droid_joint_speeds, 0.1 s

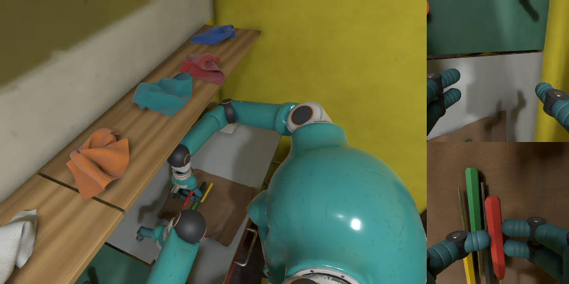R joints 73 46 -55 112 73 -99 86, 422 -109 852, 0 1 -100, 98 -19 0, 10, tips 0 -15 130, 12 12 130, -12 13 131. L joints 78 55 -57 139 -131 102 80, 437 123 951, 57 0 -82, 80 -20 56, 79, tips 0 49 145, 12 -47 147, -12 -48 147. Torso joints 451. Base. Camera 156 351 1659, 22 -67 -71, -97 -24 -7

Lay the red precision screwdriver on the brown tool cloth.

[0.07, -0.20, -0.05, -0.10, -0.04, -0.03, 0.09, 1.00, 0.000, 0.000, 0.000, 0.000, 0.000, 0.000, 0.000, 0.000, 0.000, 0.00, 0.00, 0.00, 0.00, 0.00, 0.00, 0.00, 0.37, 0.000, 0.000, 0.000, 0.000, 0.000, 0.000, 0.000, 0.000, 0.000, 0.000, 0.000, 0.000, 0.00]
